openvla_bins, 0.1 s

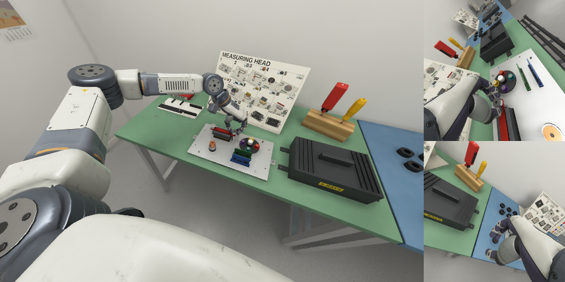R 554 162 281, 0 66 76, 57 -62 54, 28, tips 15 26 125, 24 68 125, 7 68 125, -10 40 66, -21 40 60. L 98 -46 612, -1 65 76, -99 -10 8, 17, tips 15 -30 124, 24 -62 125, 7 -61 125, -10 -43 56, -22 -42 51. Base. Head 23 49. Camera 506, 0 -66 -76

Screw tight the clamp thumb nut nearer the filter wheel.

128 128 128 128 128 128 73 128 128 128 128 128 128 128 128 128 128 128 128 128 128 128 128 128 128 127 154 158 3 128 127 128 128 128 128 128 128 128 128 128 128 128 128 128 128 128 128 128 128
